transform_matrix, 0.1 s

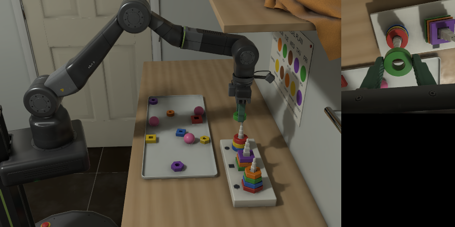R 696 -247 974, 0 0 -100, -36 -93 0, 45. Base. Camera 154 -1232 1619, 25 83 -50, 95 -30 -3
matrix: 0.932 -0.363 -0.005 0.696 -0.363 -0.932 0.001 -0.247 -0.005 0.001 -1.000 0.974; gripper: 0.045
base: 0.000 0.000 0.000

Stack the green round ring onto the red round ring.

matrix: 0.931 -0.364 0.000 0.705 -0.364 -0.931 0.000 -0.249 -0.001 0.000 -1.000 0.974; gripper: 0.031
